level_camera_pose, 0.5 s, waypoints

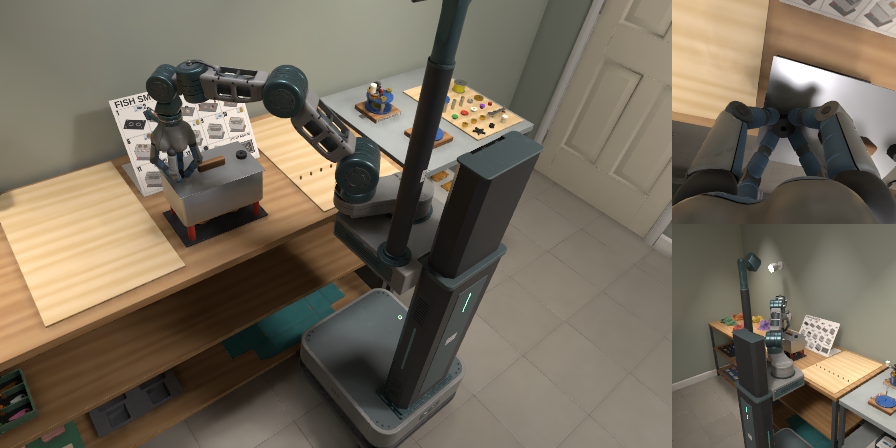R -352 859 1086, 0 100 0, 99 0 10, 24, tips 0 -22 157, 21 0 156, 0 21 157, -22 0 157. Base. Camera 1063, 6 68 73, 100 -9 0
R412715521500600500599500510024t500500500i500500500m500500500r500500500 B500500500

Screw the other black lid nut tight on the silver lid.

R412715521500600500596500526036t500493500i507500501m500507501r493500500
